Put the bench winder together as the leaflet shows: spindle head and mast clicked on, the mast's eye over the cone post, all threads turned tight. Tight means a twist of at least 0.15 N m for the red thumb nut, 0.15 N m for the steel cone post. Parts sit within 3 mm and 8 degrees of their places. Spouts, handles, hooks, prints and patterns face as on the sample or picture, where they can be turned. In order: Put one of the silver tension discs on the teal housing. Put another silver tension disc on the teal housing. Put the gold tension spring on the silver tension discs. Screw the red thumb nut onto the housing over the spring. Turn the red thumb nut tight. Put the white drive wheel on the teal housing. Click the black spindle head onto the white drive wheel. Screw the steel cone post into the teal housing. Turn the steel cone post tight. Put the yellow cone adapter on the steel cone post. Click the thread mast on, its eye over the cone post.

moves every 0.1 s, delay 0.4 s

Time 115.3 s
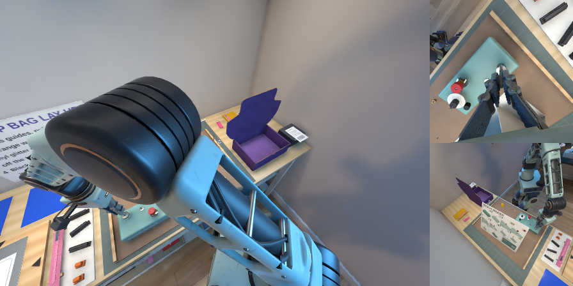C549 R410640290499600500400499508008e483525273

R501502500501553499500
R501502500500553499500
R501502500500552499500
R501503500500549499500e490505476
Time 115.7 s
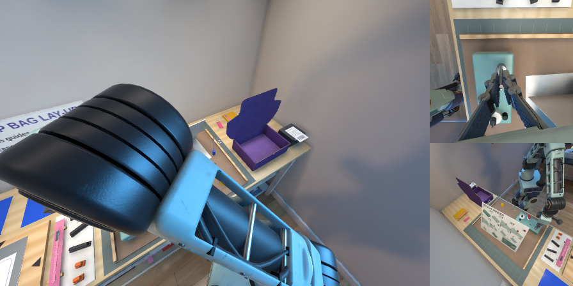C549 R410640290499600500435499576008e481524267

R501503500500539499500e487508469
R501502500501520499500
R501502500501506499500
hold
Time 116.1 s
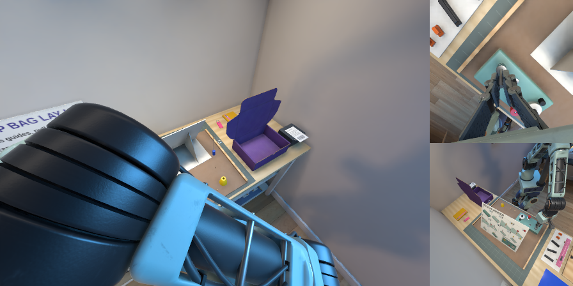C549 R410640290499600500508500600008e479525261

hold
R501514500500491500529e494507498
R501525500500483500500e490511499
R501535500500480499500e486515501
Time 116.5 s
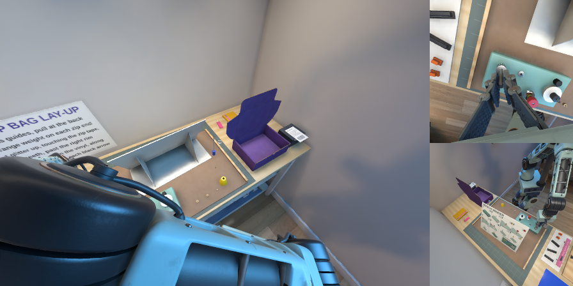C549 R410640290499600500542500591008e476527253

R502538500500479498500
R502529501500472498500
R500515501500464499500
R500501499500499500493
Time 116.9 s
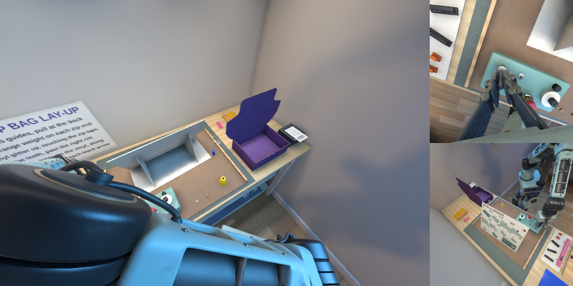C549 R409641291498600500535500594009e474528252

hold
hold
R500501500
hold
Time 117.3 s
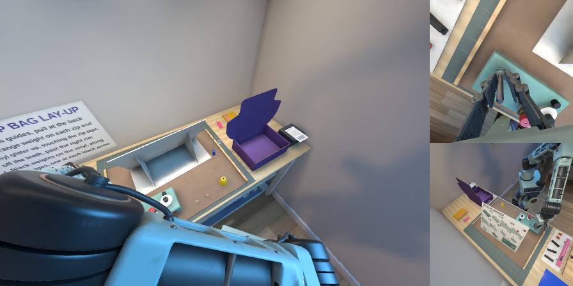C549 R409650291499600500516500599031e472531253

R500501499500503500500
R500501499500512500500
R500501499500520500500e499501499
R500501499500524500500
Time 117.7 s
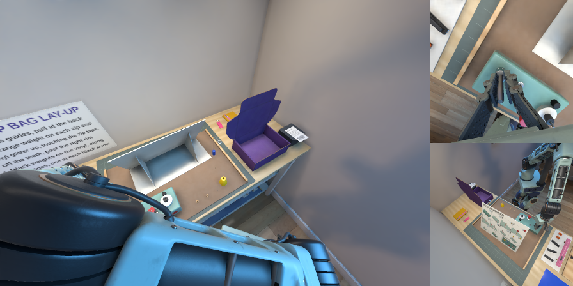C549 R410650291499600500515500599013e473531253

R500501500500517500500
hold
R499501500
hold
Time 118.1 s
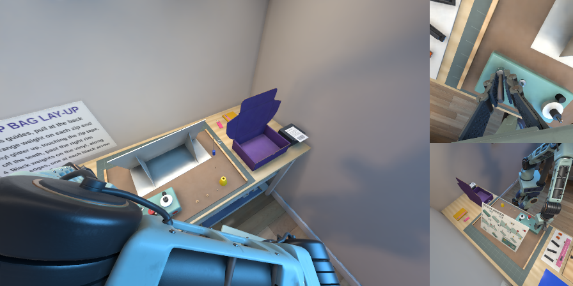C549 R410650290499600500531500595013e472531252

hold
R500506500500492500525
R500511500500483500500
R500512500499473499500e496505504
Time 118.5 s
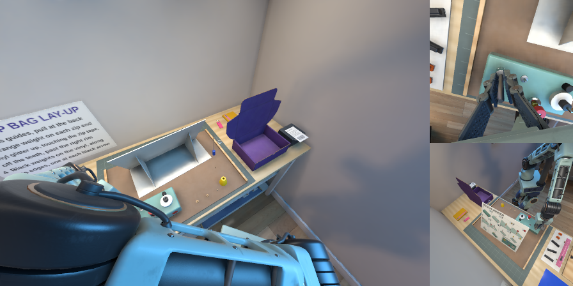C549 R410650290499600500545500589013e472531251

R500512500499464499500
R500512500500455499500
R500512500500448500500
R499511500500445499500
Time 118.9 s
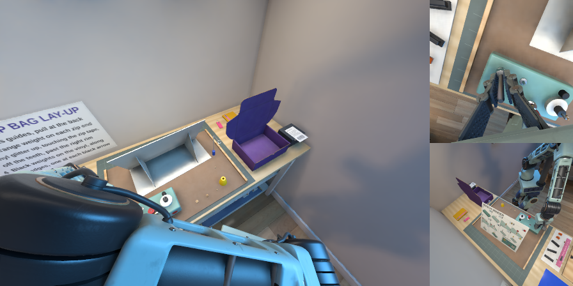C549 R409650291498600501530500595013e471531253

R500510500500445499500
R500508500500444500500
R500509499499444500500
R500508499499443499500
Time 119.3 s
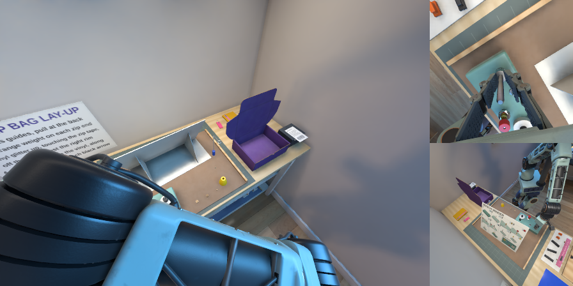C549 R409650291499600500464499593034e473530257

R500508499500444499500
R500508499500444500500
R500507500499444500500
R500507500499445499500
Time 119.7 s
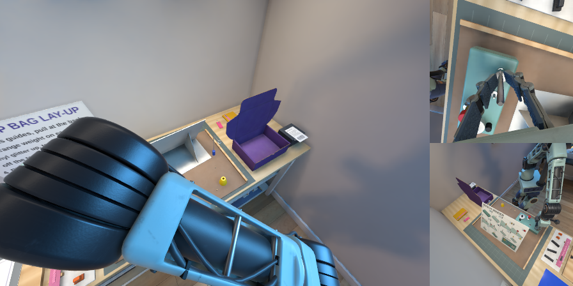C549 R409651291499600501407499537034e475529264

R500507500500445500500
R500507499500444500500
R500507500499444500500
R500507500499444499500
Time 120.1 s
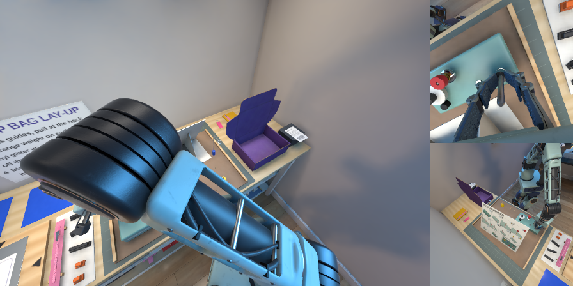C549 R409651291499600501409500458033e477529271

R500507500499444499500
R500507500500445500500
R500507500500445500500
R500507500500444500500
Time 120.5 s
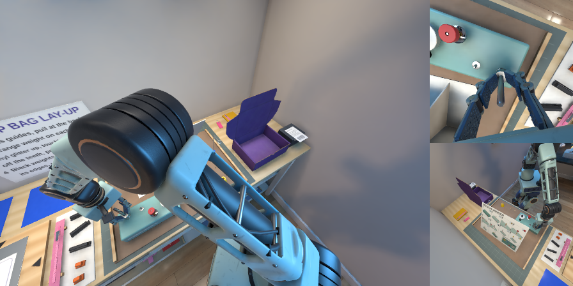C549 R409651291499600501468501405034e480530278

R499507500499444499500
R499507500499444499500
R499507500500444500500
R499507500500444501500
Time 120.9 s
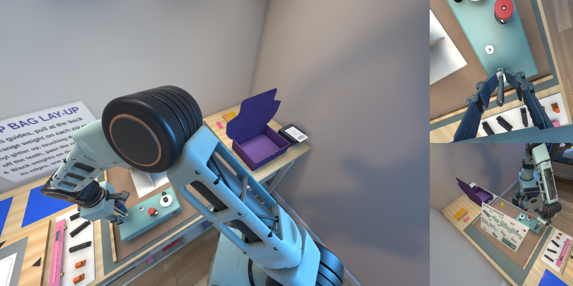C549 R409651290498600501537502407034e482532285

R499506500500444500500
R499506500499445500500
R499507500499445500500
R499507500500444500500
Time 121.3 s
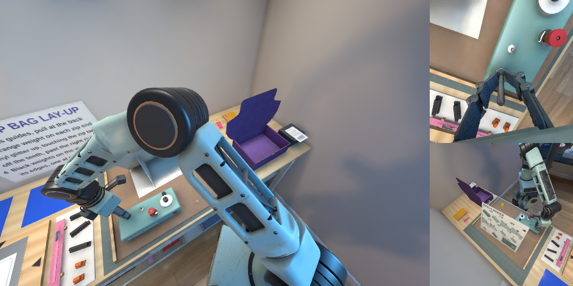C549 R409651290499600501596501474034e484535293

R499506500500444500500
R498507500500445500500
R498506500499448500490
R498506501499466500490
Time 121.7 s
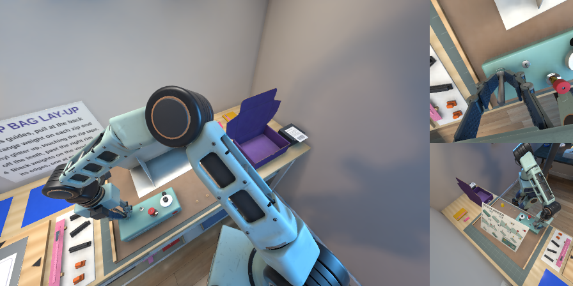C549 R409651290499600500590501543034e486539300

R499507500499485501490
R499509500500495501490
R499508500500499500490
R499510500499500500492
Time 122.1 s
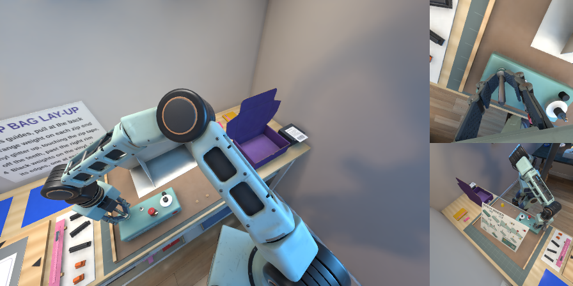C549 R409651290500600500527500596028e487544305

R499510500499500500500
hold
R499510500500500499497
hold
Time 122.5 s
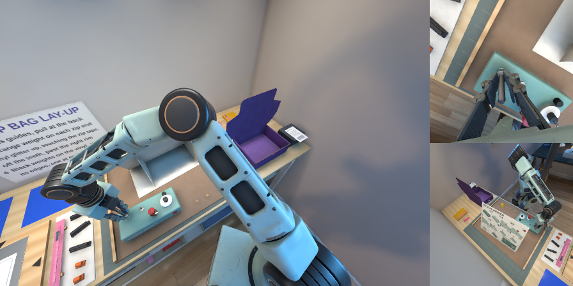C549 R409650290499600501520499598018e488545306

hold
R499511500499515500500
R499511500499531500500
R499511500500542500500e497497494
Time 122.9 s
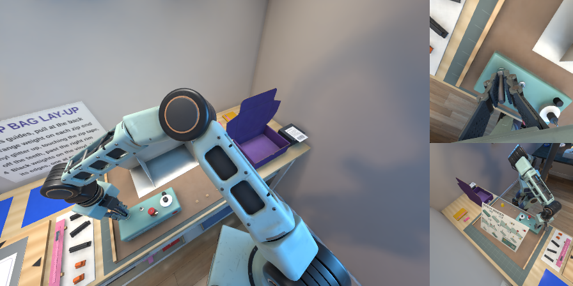C549 R409650290499600500521500598012e488545306

R499511501500549500500e496495492
R499511501500553500500
R499511501500554500500
R499511501500553500500
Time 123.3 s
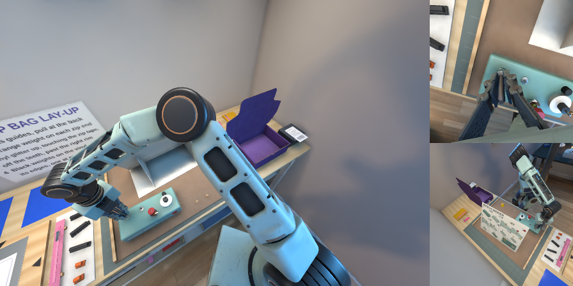C549 R409650291499600500541500591011e487543305

R499511501499552500500
R500511501500553500500
R500511501500553500500
R500511501500553500500
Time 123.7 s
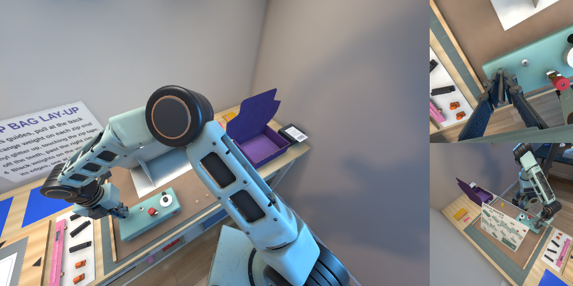C549 R409650291499600501592501538011e486539300

R500511501500554499500
R500511501500553499500
R501511500500552500500
R501511500500553500500
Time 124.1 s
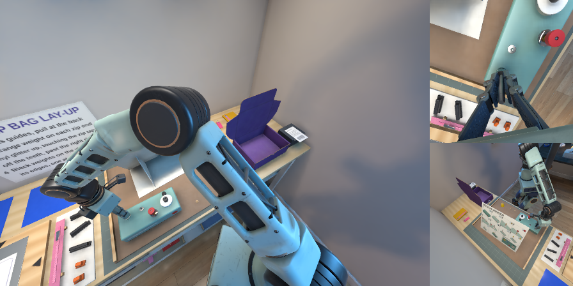C549 R409650291499600500589501454011e484535294

R501511500500553499500
R501511500500553499500
R501511500500553499500
R501511500500553499500
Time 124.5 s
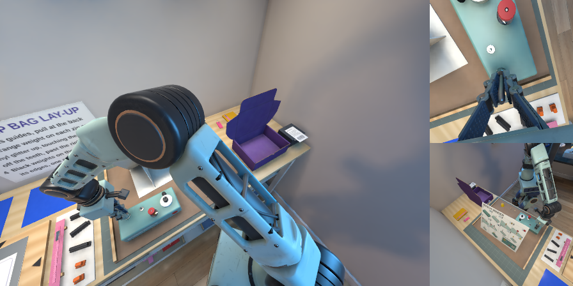C549 R409650291498600500531501405011e482532287

R501511500500553499500
R501511499500553499500
R501511499500553499500
R501511499500553499500
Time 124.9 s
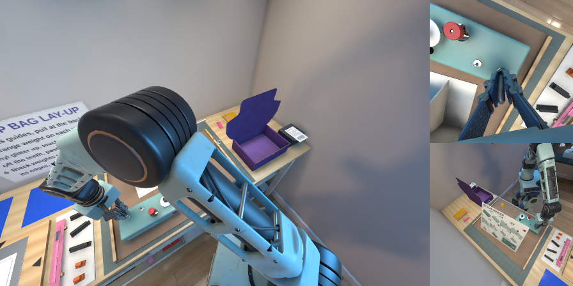C549 R409650291499600500454500411011e480530280

R501511499500553499500
R501511499500553499500
R500511499500553499500
R500511499500554499500
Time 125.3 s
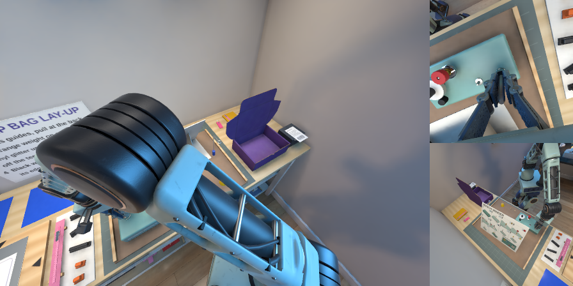C549 R409650291499600500405499469011e478529273

R500511499500553500500
R500511499500552500500
R500511499500553499500
R499511499500553499500
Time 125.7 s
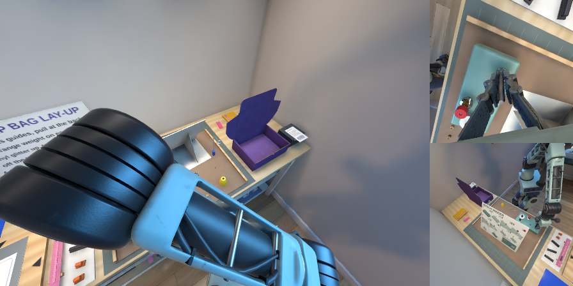C549 R409650291499600500411499545011e476529266

R499511499500553500500
R499511500500553500500
R499511500500550499526
R499511500500532499500
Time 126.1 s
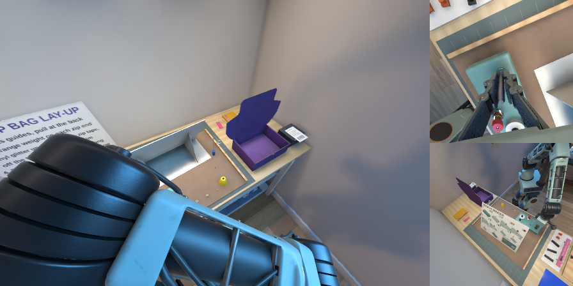C549 R409650291499600500468500595011e474530260

R499511500500514500500
hold
R499509500
hold
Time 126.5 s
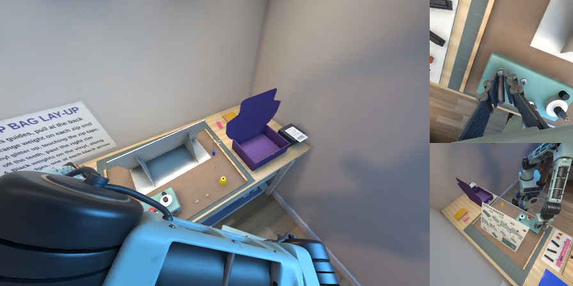C549 R409650291499600500539500592016e471532253

hold
R499508500500484500500
R499508500500468500500e499502504
R500508500500457499500
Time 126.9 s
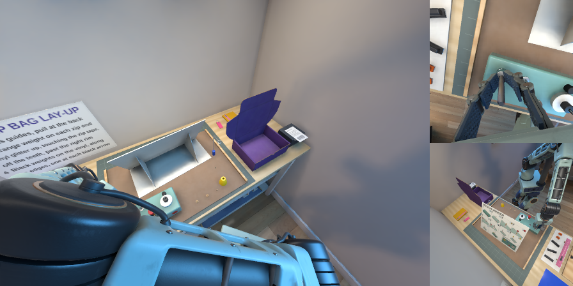C549 R409651290499600500545501589033e471532252

R500508500500450499500
R500508500500448500500
R500508499499447500500
R500508499499446500500
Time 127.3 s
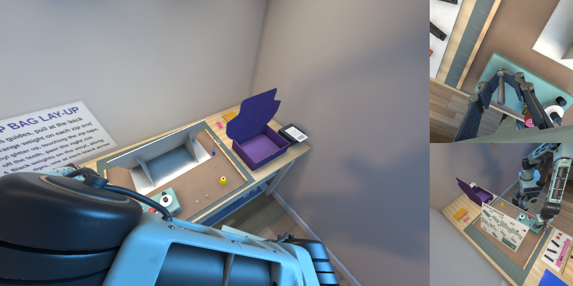C549 R409651290499600500516500599033e471532253

R500508499500446500500
R501508499500446500500
R501508499499446499500
R501508500499446499500
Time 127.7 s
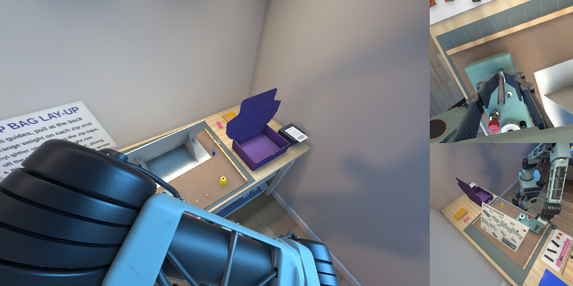C549 R409651290499600500444499583033e473530259

R501508500499447499500
R501508500500447499500
R501508500500446500500
R501508500499446500500
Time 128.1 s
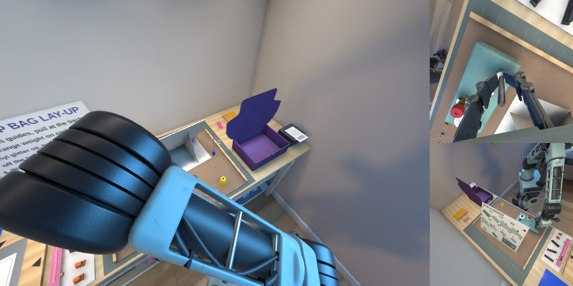C549 R409651290499600501402499519033e476529266

R501508500499446499500
R501508500500447499500
R500508501500447499500
R500508501499446499500
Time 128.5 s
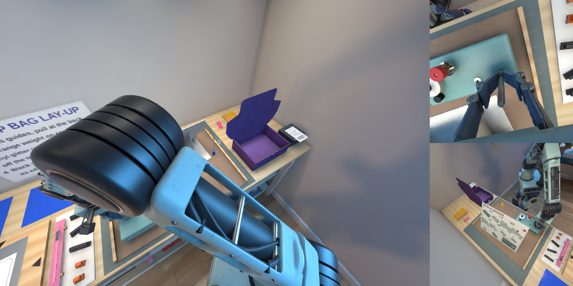C549 R409651291499600502412500453033e478529272

R500508501499446499500
R500508500499446500500
R500509500500446500500
R500509500500447500500
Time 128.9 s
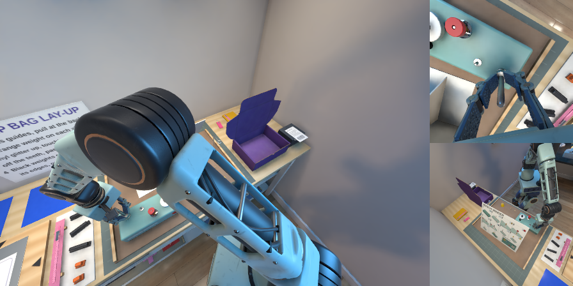C549 R409651291499600501480501402033e480530279

R500509500500447499500
R500509500500446499500
R500509500499447499500
R500509500499447500500
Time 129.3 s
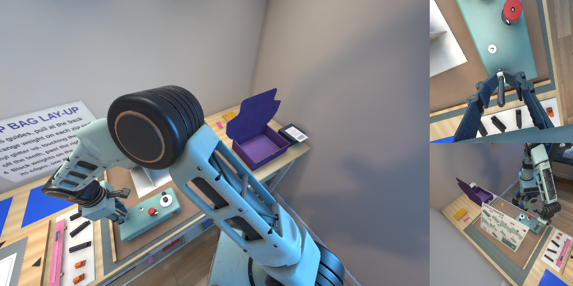C549 R409651291498600501555502416033e482532287

R500509500499446500500
R500509500500446500500
R500509500500446500500
R500509500500446500500
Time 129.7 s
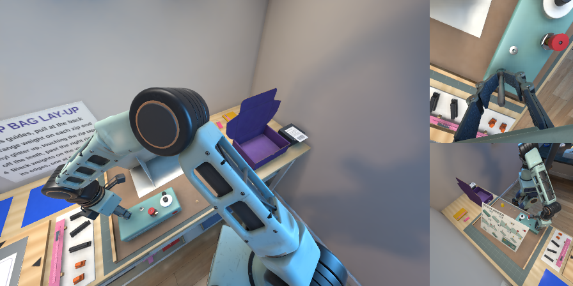C549 R409651291499600500598501479033e484536294

R500509500500447499500
R500509500500447499500
R500509500499450500490e503518517
R500509500499467500490e502515514
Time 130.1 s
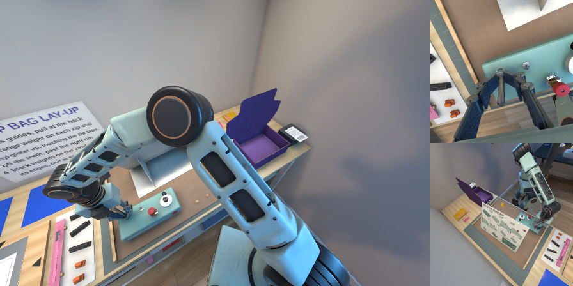C549 R409651291499600500584501554033e486540300

R500509501499485500490
R500510501500496499490
R500511500500499499490
R500511501499499499490
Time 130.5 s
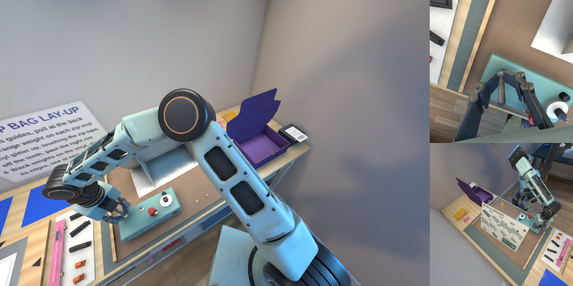C549 R409651290499600500527500596032e487545306

R500512501499499500491
hold
hold
R500514500500515499500
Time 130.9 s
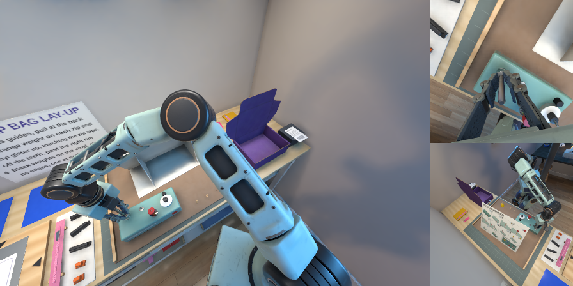C549 R409651291499600501521499598019e488546307

R500514500500532499500
R500514500499543499500
R500514501499547500500
R500514500499537500500
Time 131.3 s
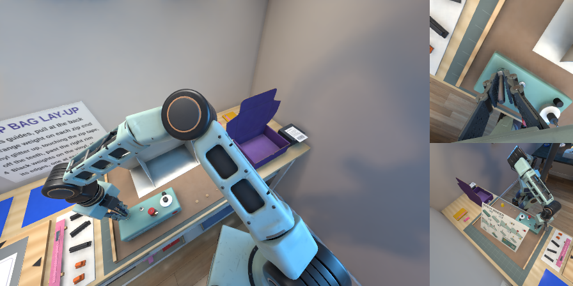C549 R409650291499600500523500597013e488546308

R500514500500525499500
R500514500500519499500
R500514500500518499500
R500514500499518500500
